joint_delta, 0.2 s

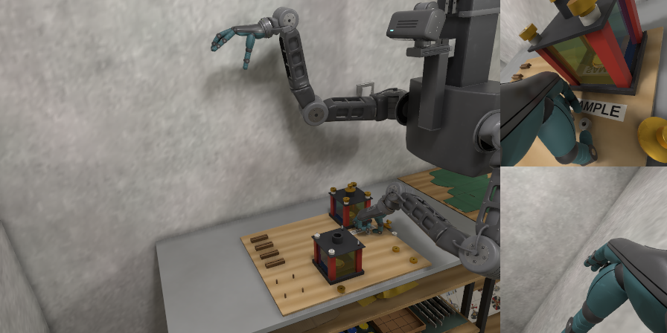R joints 88 13 -9 81 10 -94 8, 666 -286 709, 59 -6 -81, 80 -7 59, 96, tips 15 -12 123, 21 106 124, 4 106 125, -13 107 122. L joints 34 22 -91 121 4 -73 53, 256 -94 14, 1 0 -100, -70 71 -1, 18, tips 16 -24 106, 17 -70 108, 6 -43 74, -10 -40 66. Torso joints 358. Base. Camera 970 881 830, -25 -88 -39, -94 31 -10

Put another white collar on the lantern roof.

L493501496486490516502501t500500500i500499500m500500500r500500500 B500500500
